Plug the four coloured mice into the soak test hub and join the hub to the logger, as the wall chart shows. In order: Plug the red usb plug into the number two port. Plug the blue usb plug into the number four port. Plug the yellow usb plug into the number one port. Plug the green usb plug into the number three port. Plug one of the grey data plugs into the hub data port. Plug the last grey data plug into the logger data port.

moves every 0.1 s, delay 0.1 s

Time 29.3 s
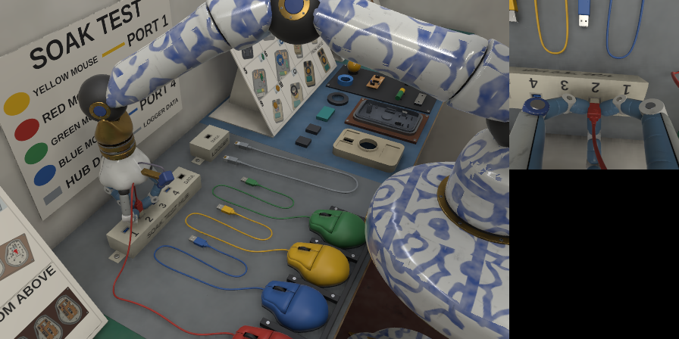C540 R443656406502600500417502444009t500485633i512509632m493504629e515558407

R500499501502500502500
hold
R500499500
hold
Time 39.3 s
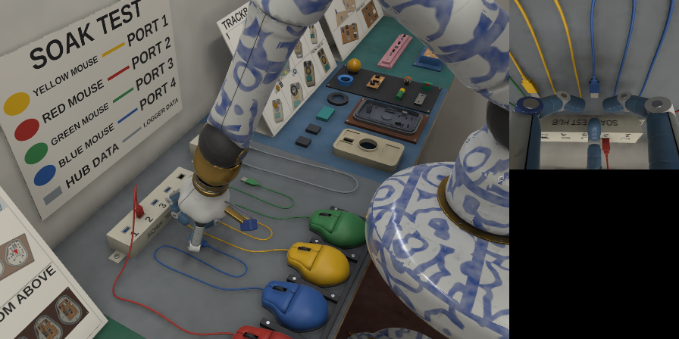C540 R471661396472595516415484449026t500479632i518510632m482511632e525528379

R500500500500500501500
R500500500
hold
hold
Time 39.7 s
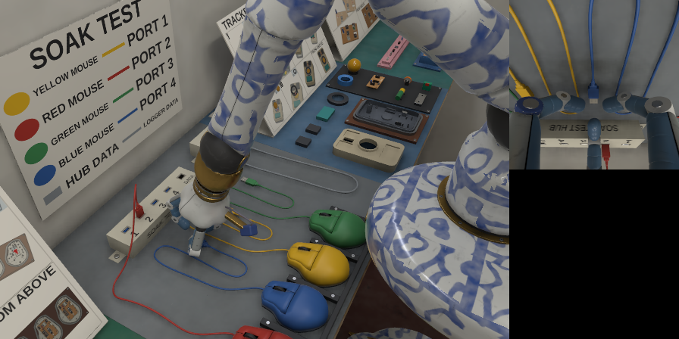C540 R471663396472595516415483449026t500479632i518510632m482511632e523530376

R501501500
R501503499501499500500
R501505499
R501505500500499500500
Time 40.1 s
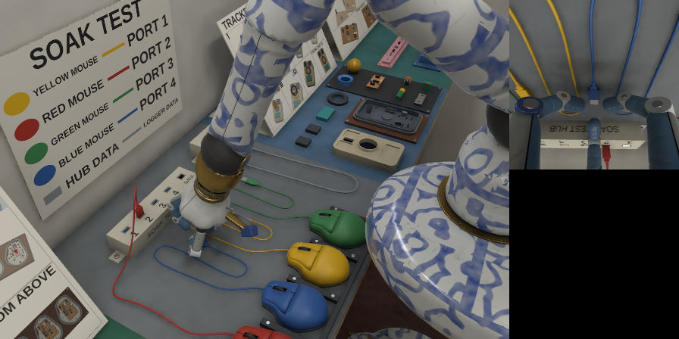C540 R471663396472594516416483449026t500479632i518510632m482511632e523530375

R501505500
R501505500
R500505500
R500505500
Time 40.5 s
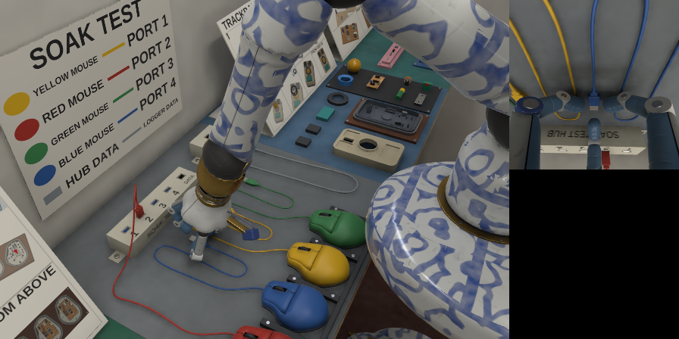C540 R472666396472595516416484448026t500479632i518510632m482511632e522532372

R500504500
R500504500
R500504500
R500499500
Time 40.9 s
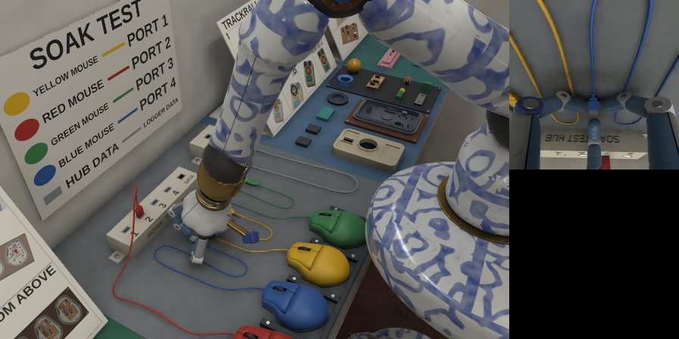C540 R472667396471594516416484448026t500479632i518510632m482511632e521534370

Rt500500501
Ri501500501
hold
hold
